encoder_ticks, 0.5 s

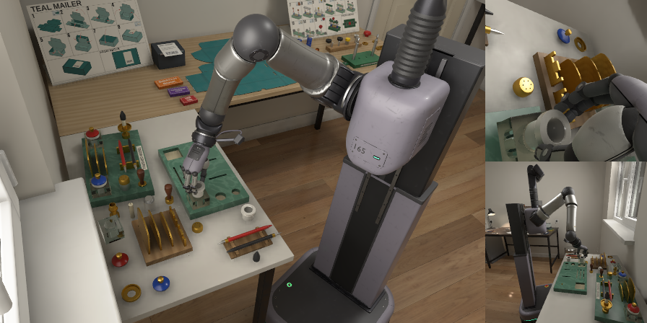R joints 130 10 -44 127 -69 57 26, 359 -336 89, 0 -1 -100, 96 27 0, 34, tips 13 15 105, 20 61 105, 5 62 105, -8 36 47. Torso joints 750. Base. Camera 880 254 854, -58 -49 -65, -68 73 6
3529,2165,1550,3494,1259,2693,2347,34,13,15,105,20,61,105,5,62,105,-8,36,47,750,0,0,2048

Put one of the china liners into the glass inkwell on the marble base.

3481,2194,1580,3473,1304,2694,2309,19,13,29,102,19,54,104,5,55,104,-8,35,48,750,0,0,2048
